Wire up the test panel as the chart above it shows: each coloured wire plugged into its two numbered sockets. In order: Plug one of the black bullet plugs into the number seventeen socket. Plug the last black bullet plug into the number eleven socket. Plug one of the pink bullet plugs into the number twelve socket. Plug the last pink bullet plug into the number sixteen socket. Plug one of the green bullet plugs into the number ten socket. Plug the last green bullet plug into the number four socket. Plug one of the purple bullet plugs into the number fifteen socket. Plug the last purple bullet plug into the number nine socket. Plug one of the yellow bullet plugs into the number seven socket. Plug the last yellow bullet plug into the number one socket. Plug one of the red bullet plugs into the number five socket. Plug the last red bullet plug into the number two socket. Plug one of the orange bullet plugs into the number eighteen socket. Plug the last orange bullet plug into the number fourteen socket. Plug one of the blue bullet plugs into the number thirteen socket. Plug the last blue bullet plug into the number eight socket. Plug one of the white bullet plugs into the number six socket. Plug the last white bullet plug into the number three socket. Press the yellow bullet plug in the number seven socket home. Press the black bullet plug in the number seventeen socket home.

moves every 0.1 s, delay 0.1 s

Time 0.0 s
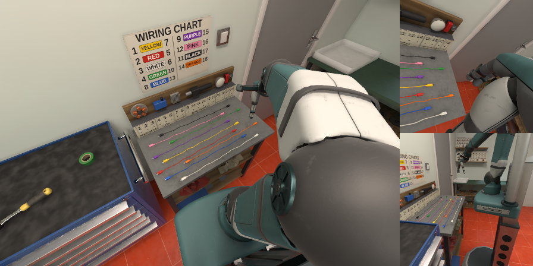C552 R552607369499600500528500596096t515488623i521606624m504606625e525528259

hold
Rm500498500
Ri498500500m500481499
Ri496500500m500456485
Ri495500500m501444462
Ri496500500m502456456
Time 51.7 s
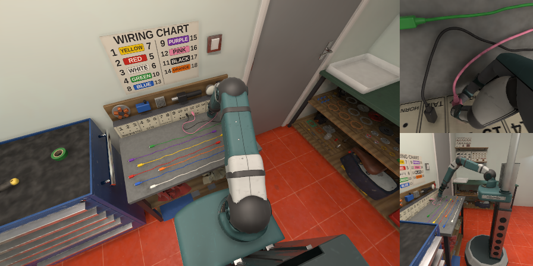C552 R525692452529533590455587482000t517536624i517557626m506545563e524581355

R499497504t502529486i505470484
R499496505t502530486i505469484
R498496506
R498496509i506470484
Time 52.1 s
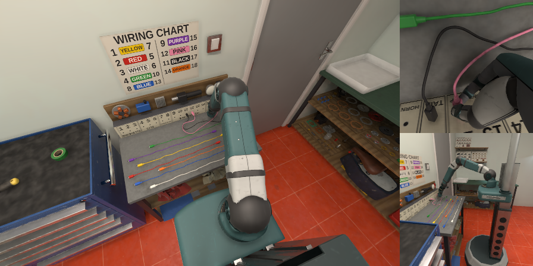C552 R525691452529534590455587481000t516536624i516557626m506545563e524580355

R497496511
R495496514
R494496516i506469483
hold
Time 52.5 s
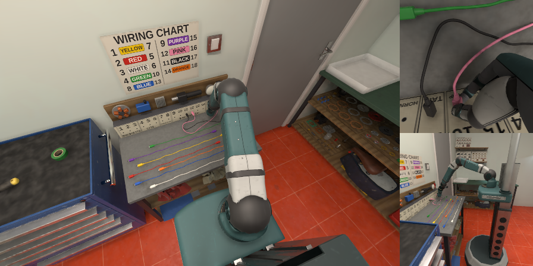C552 R524691455528535589455587481000t517537623i516557626m506545563e524581355

R498496510501500500500
hold
hold
R499498506t501522491i505475489
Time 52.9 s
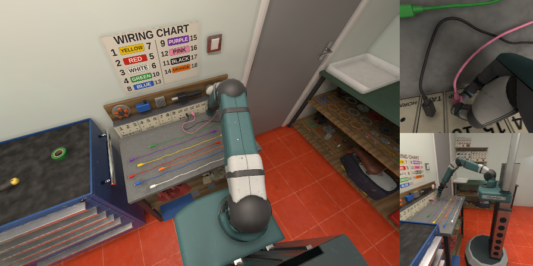C552 R524691455528535589455587480000t518538623i516558626m506545563e524582356

R500499503t500508497i501491497
R500500501t500499500i500501500
R500499499t500497500i500503500
R498492490t500495500i500505500
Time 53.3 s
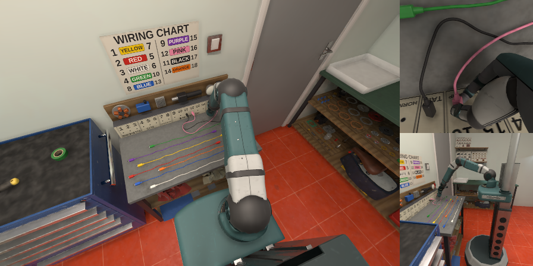C552 R524691454528534590455587481001t518536624i516559626m506545563e524582355

R497485480500502502500
R500483475500512510500t500498500
R505487477500523518500t500499500m500500502
R508492484500530523500t499499501m500499506
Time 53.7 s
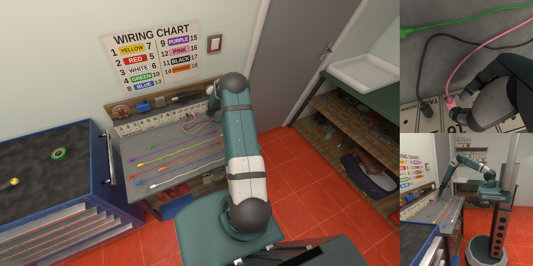C552 R524686446535536586445583487007t518532623i516563626m506545563e524574352

R510494489500533526500t498499501m500499504
R511496491500535527500t498499501m500499507
R512497493501534527500m500500504
R513498493501534527500m500501504
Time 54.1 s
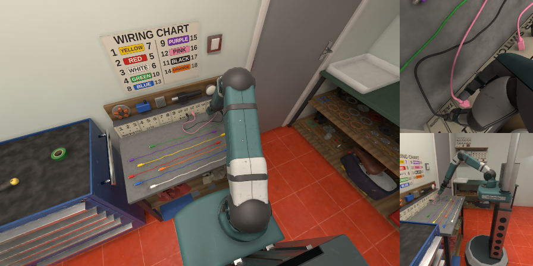C552 R529684441555553564421557521008t516531624i516564626m506544569e525569349

R513498494501534527500m500500502
R514499494502534527500m500499503
R515501492502534527500m500500502
R517503491502533526500m500500502
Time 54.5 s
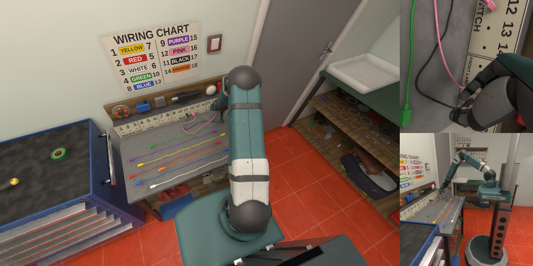C552 R535684437556574538425525562008t516531625i516564626m506543573e529567348

R519506491503531524500
R519511490503525519500
R517514490502518513500
R511510493501510507500
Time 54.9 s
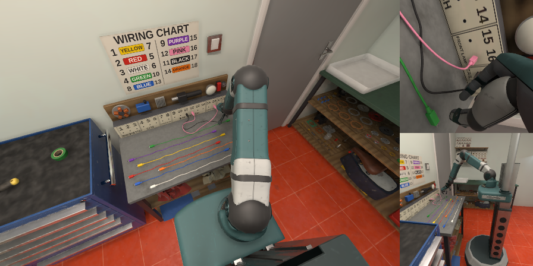C552 R542688432542589521452502588008t516531625i516564626m506544574e533566348

hold
hold
hold
R503508501499501501500
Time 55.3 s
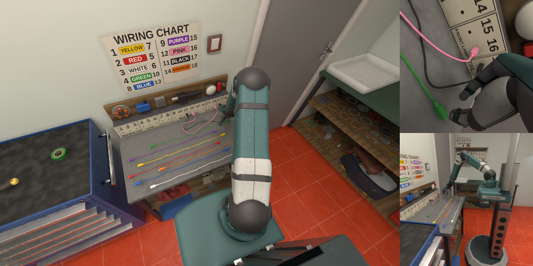C552 R544690431539590519457500590008t516531625i516564626m506544574e535567348

R505515501498502501500
R506520501498503502500
R505520500
R503516500500501501500
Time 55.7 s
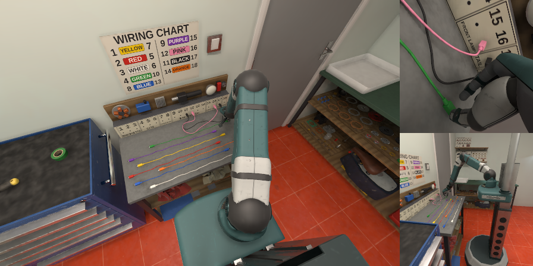C552 R545696431538591516460501592008t516531625i516564626m506544574e536571350

R501511500
R500506500
R500502500500500500500
hold
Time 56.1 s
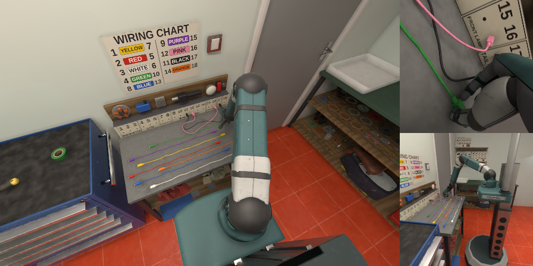C552 R546700431538591516460500592008t515531625i516563626m506544574e537575352

Ri500500499
Rt499506500i500494500
Rt500506500
R500500500i500495500
Rt500506500i501492500
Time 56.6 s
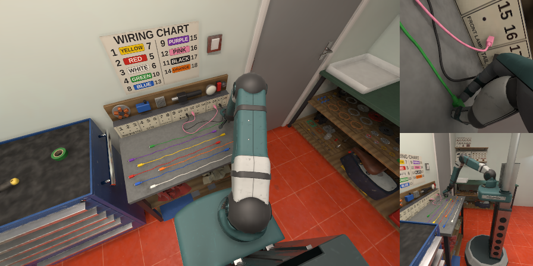C552 R546700431538591516460500592002t515535625i515560626m506544574e537575352

Rt500504498i501493498
Rt501511496i502487495m500500497
Rt502518493i503482492
Rt502520492i503481492m500500497
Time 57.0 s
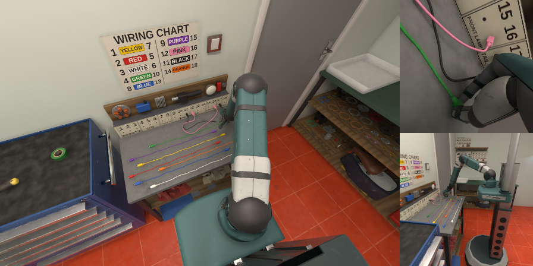C552 R546700431538591516460500592000t515536624i516557626m506544572e537575352

R500499499t501514495i502487495m500500497
R500492500t501509497i501492497m500500497
R498482500500499499500m500500497
R489471497497493496500m500500497
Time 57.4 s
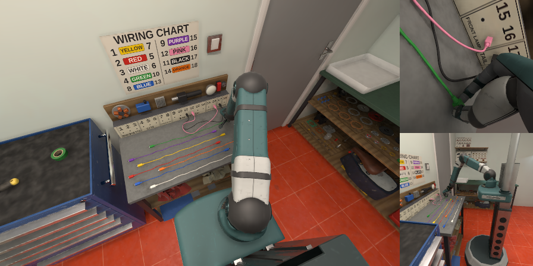C552 R546696431538591516460501592000t515536624i516558626m507544569e536572351

R477463494494485492500t502508498m500500497
R464458491492477487500t502509497i502490497m500500497
R454457488490470484500t502511496i502488496m500500497
R449459487489465482500t501513496i502486496m500500497
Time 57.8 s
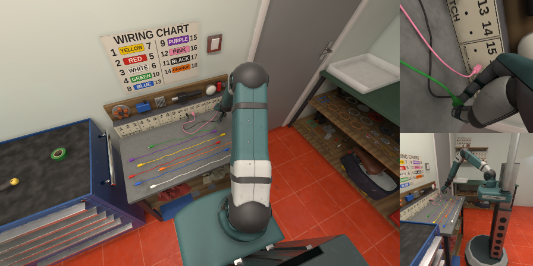C552 R535682428546587519440515579000t515536624i516558626m507544566e532563345

R446463486489463482500t502515495i503485494m500500497
R442472484490462483500t502517494i503483493m500501498
R438483483491461484500t502519493i503482492
R437499483492463486500i502482493
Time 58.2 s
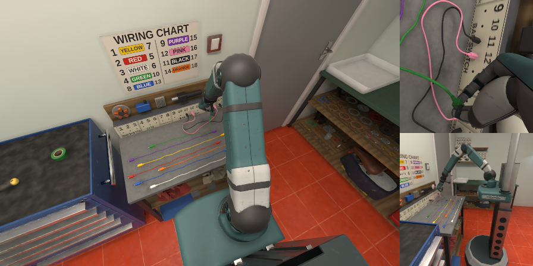C552 R513668423553577534416542535000t515536624i517557625m507545563e521553336

R437513484493465487500t503519493
R439525486495467489500
R442532488496471491500
R448536495497476493500
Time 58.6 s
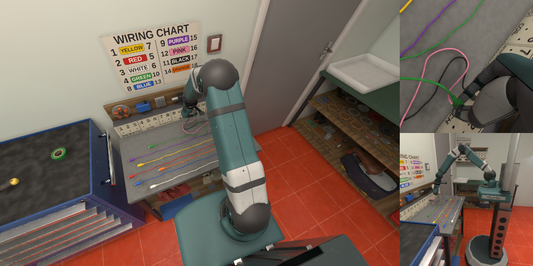C552 R485676418544572554421559485000t515537624i516558626m507545563e506558338

R455537503497482495500
R469532511498489497500
R483525515
R493513511
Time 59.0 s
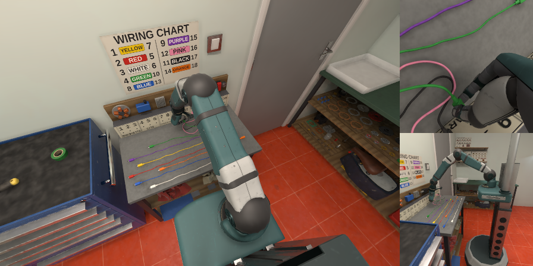C552 R473688421538572559428563469000t515537624i516558626m507545563e499569342

hold
R499500500t503515495i503484494
Rt503510497i502490496
R500500501501500501500t502508498i501492497
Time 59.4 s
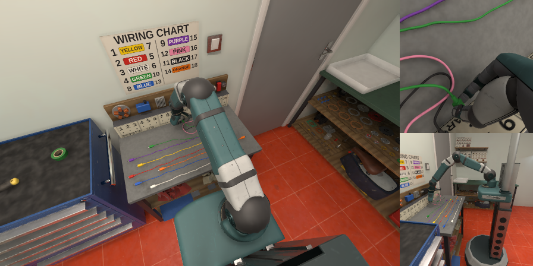C552 R471691423537572559428563470000t515536624i516558626m507545563e498574345

R498500505502499501500
R497499510503498501500
R496500511
R497500509
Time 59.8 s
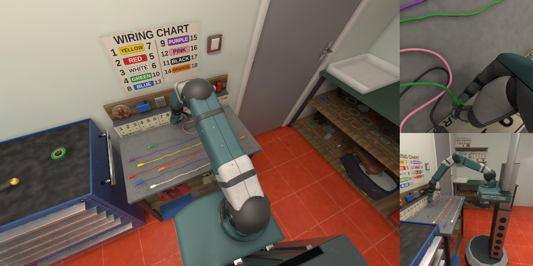C552 R470691426536570562428563470001t516536624i516558625m507545563e498575345

R497500506
R498500505
R498500504
R499500503501499500500
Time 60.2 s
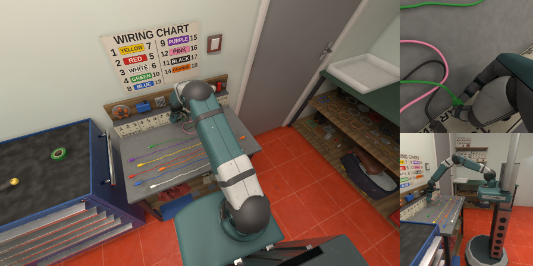C552 R469691428536570562428563470001t516536624i516558625m507545563e497577346

R499500501506496501500
R500501500510492501500t501510497i502491497
R501502499513490501500t501512496i502489496
R501502499514489500500t500514495i502487496
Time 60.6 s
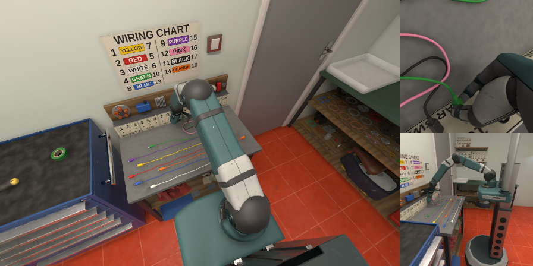C552 R469691429530564570430565471001t516536624i516558625m507545563e497576346

R501502499514488499500t500512496i501489497
R501502499513489499500t500510497i501491497
R501501500508493499500t500511497i502488496
Rt500513496i502486495
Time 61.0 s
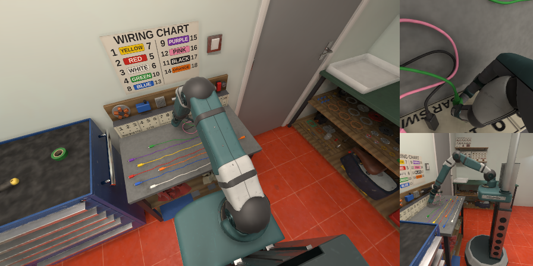C552 R469691428519549585435571473000t517536624i516558626m507545563e498573344

Rt500511496i502488496
Rt500513495i502486495
Rt500517493i503482493
R499499502t501526489i505473488
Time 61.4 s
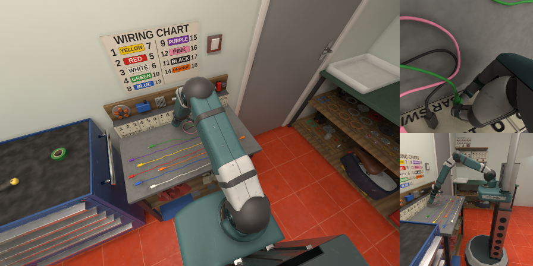C552 R469691428518548586436572473000t517537624i516558626m507545563e498573344

R499499504t502530486i506469484
R500498505
R500498505
R499498508
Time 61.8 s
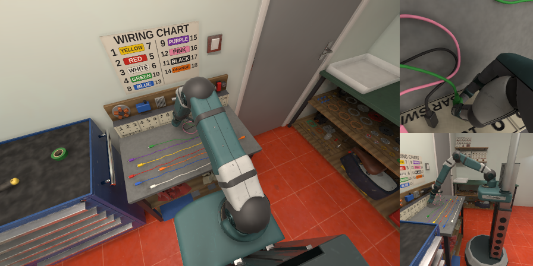C552 R469691429518549585436572473000t516537624i517558626m507545563e498573345

R498498510
R497498513501500501500
R496498514
R496498513
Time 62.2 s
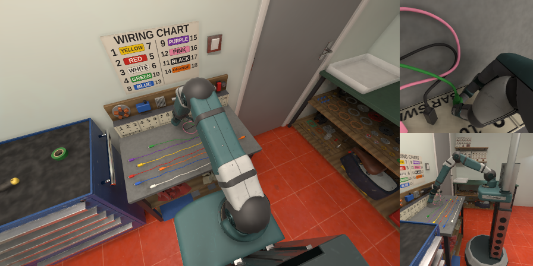C552 R468691431519549585436572473000t517538624i517558626m507545563e498574346

R497497511
hold
hold
hold
R499499506t501526488i505471486
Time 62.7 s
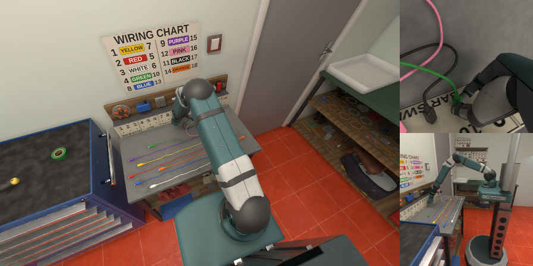C552 R468691432519549585436572473000t518538624i517558626m507545563e498575346

R500499502t500512496i501486495
R500500501t500499500i500501500
R500498499t501497500i501502500
R499491491500499500500t501496500i501504500
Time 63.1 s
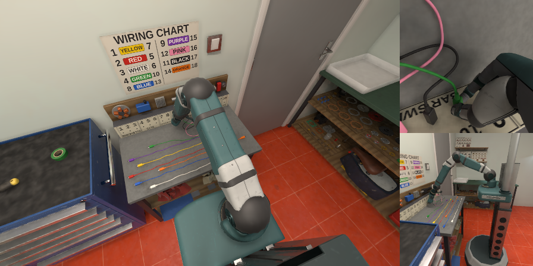C552 R468691431518548586435572474001t517537624i516560626m507545563e498574345

R497484481499500501500t499494500i500503499m500500502
R492482474496509508500i499502499m500499506
R487485473493520516500t498497500i499501499
R483491476490527521500i499500500m500499507
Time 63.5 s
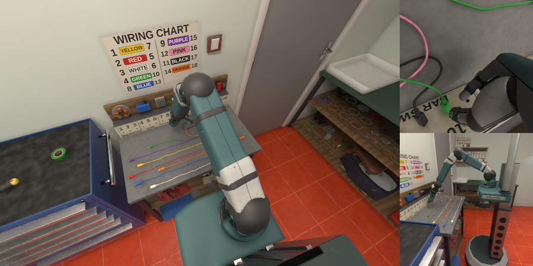C552 R465684421523554581425563479008t517531624i516564625m507544567e497566339

R481494479489530522500t498499500m500500504
R481496481488531523500
R481497482487532523500t499499501m499500502
R482497483487532523500m499500502
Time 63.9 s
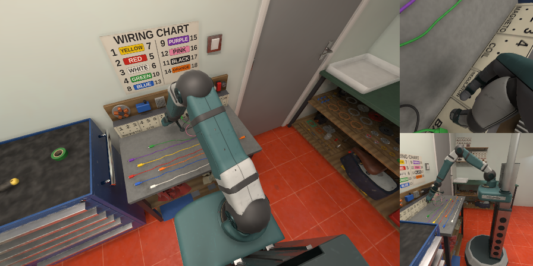C552 R458683412533575557406533510009t515530624i515564625m507544571e495562335

R482498484487532523500
R482499484487532523500m500500502
R483500484487532523500
R483501483487532523500
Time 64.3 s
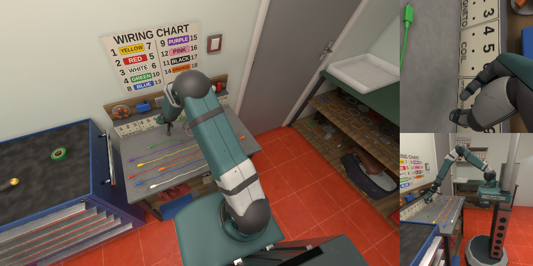C552 R452683406527591531411511544009t515530625i515564625m506544573e494561334

R482502481487531523500
R481504480486531523500
R480507478485531523500
R477513475486528523500
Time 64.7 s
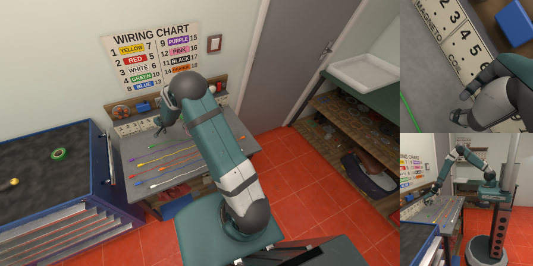C552 R443685397502600505439498579009t515530625i515564625m506544574e492561332

R476518472487525521500
R478521475490516514500
R482520480494507508500
R489512488
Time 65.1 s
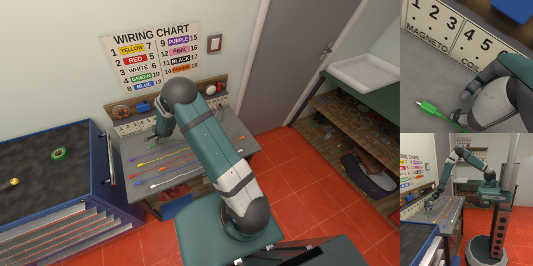C552 R433692386477597492465500594009t515530625i515564625m506544574e486564331

R496504495
hold
hold
R496504497500498499500
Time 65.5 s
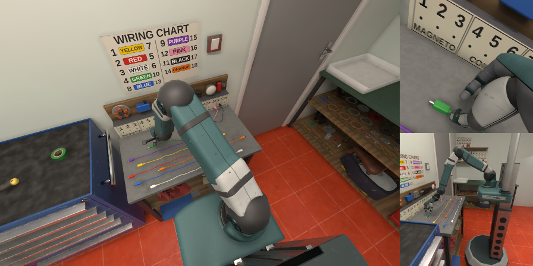C552 R431694384475596491465500594009t515530625i515564625m506544574e484566331

R492508495500496498500
R492512495501496498500
R494512497501497499500
R497511498
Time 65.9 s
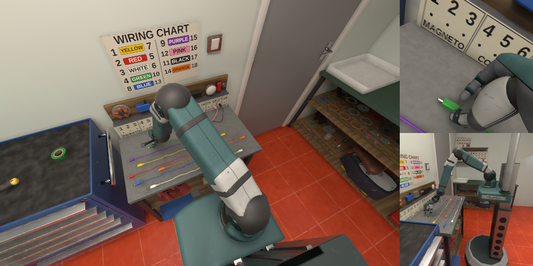C552 R429698382478597490461500592009t515530625i515564625m506544574e482569331

R499508499500499500500
hold
hold
hold
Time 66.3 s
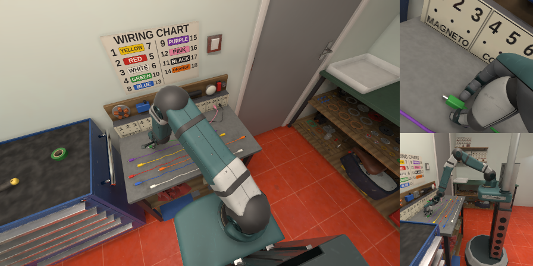C552 R428700382478597490460500592008t515530625i515564625m506544574e480571332

Rt500506500i500495500
R500501500
R500501500500500500500i500495500
Rt500507499i501494500
Rt500502499i500499499
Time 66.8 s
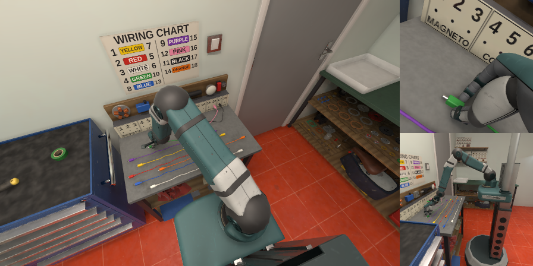C552 R428700382478597490460500592003t515534625i516559626m506544574e481571332

Rt500508497i501492497m500500499
Rt501515494i502486494m500500497
R500499500t501520493i503482493
R500493500t501513496i502488496m500500497
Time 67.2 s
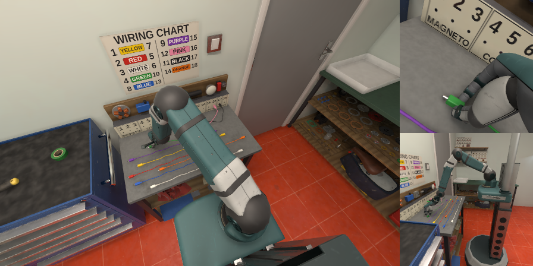C552 R428700382478597490460500592000t515536624i516558625m506544572e481571332

R500484500t500507498i501492498m500500497
R500473501497504502500t501507498m500500497
R499467503493510504500m500500497
R498472506487520508500m500500497
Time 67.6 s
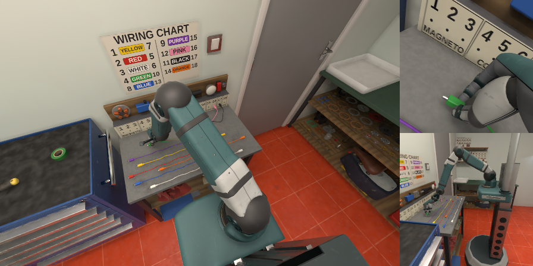C552 R428692382476596489464502593000t515536624i516558626m506544569e482567330

R497483509482528511500
R496491510480532512500t501509498i502491497m500500497
R497495509480533512500t501511497i502489496m500500497
R497497508481534511500t501513496i502487495
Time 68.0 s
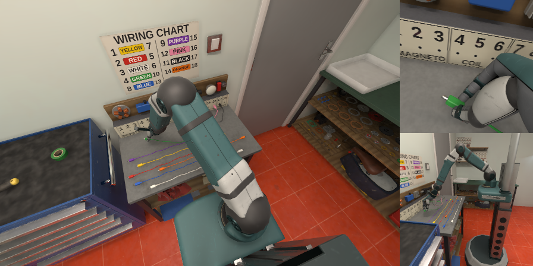C552 R426685385455587479501523597000t515536624i516558626m506544566e485562328

R497499508481535511500t502515495i502486495m500500497
R497500508482535510500t502516494i502485494m500501498
R496500507482535509500t502518493i503483493
R495501508482536509500
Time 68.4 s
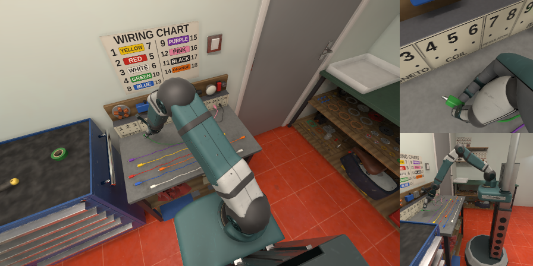C552 R423684388431572488544554572000t515537624i516558625m506545563e484564329

R494503510484536508500
R492509513485533506500
R490513516488528505500
R490518519493518503500
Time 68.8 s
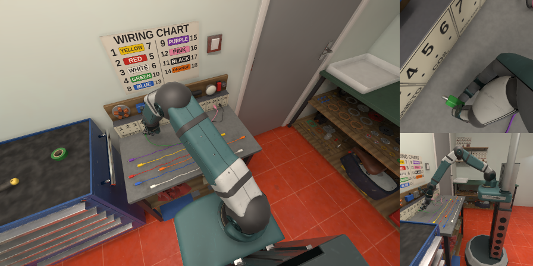C552 R420686393424565506562569537000t515537624i516558625m506545563e482567331

R493518518
R497512512500502500500
hold
Rt502512496i502488495
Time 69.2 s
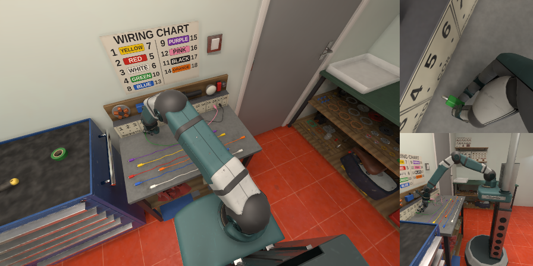C552 R417692400424564512564572527000t515537624i516558625m506545563e479577334

R500499500t501507498i501493497
R499500501
R497500506
R495499510
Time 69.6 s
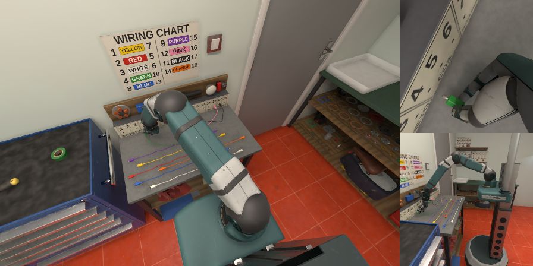C552 R417692400424563512564572527001t515536624i516558625m506545563e479577334

R496499511
R497500509
R498500507
R498500505
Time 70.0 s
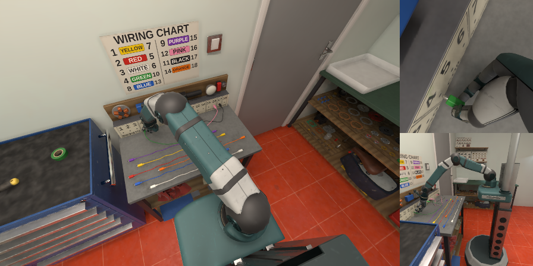C552 R415692404424564512564572527001t515536624i516558625m506545563e479580336

R498500504
R499500503
R499499502502503503500t503509497i502490497
R500499501504507507500t503511496i502488496
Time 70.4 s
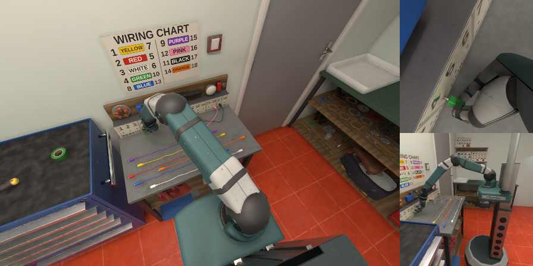C552 R415692405424564513564572527001t514536624i516559625m506545563e479581337

R500499500505509510500t504513496i502486496
R500500500505509510500t504514495i503484494
R500500500504510511500t504516494i503483493
R501500501504510511500i503482493
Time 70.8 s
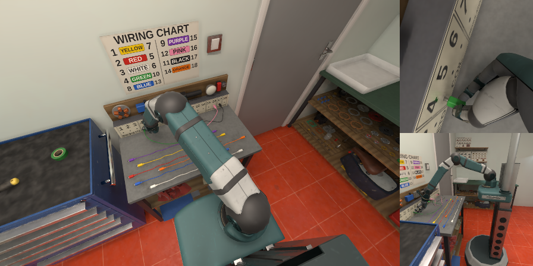C552 R415692405419552526558578524000t515537624i516558625m506545563e479579336

R501500501504510511500t504517494
R501500501503510512500
R500501500502511512500
R500501501501511513500
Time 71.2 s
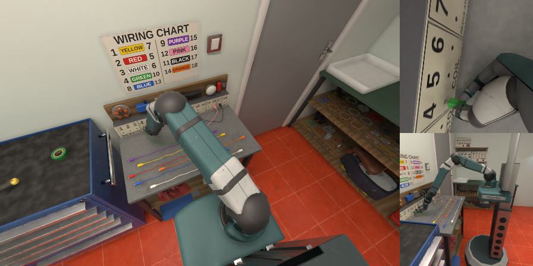C552 R415692406416538540548585520000t515537624i516558625m506545563e479578335

R499501501501511513500
R499501501501510513500
R499501500500507509500
hold
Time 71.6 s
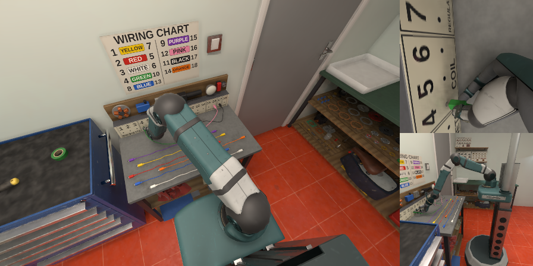C552 R415692406418523552535593515000t515537624i516558625m506545563e478580335

hold
hold
R499498503t505525490i505474488
R498496504t506529487i506470485
R497496505t506529486i506470484
